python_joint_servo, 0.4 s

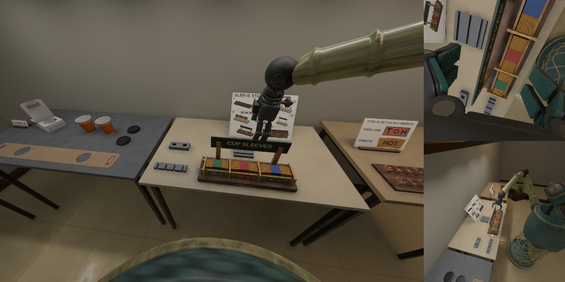R joints 148 38 45 124 115 61 -23, 616 -138 1100, 22 3 -97, -97 4 -22, 100. Torso joints 587. Base. Camera 134 7 1444, 75 7 -66, 9 -100 0
arm.servo_j([2.591, 0.671, 0.786, 2.162, 2.010, 1.063, -0.400])
arm.gripper.move(0.100)
torso.move(0.587)
base.move(0.000, 0.000, 0.000)

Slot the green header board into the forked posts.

finish()
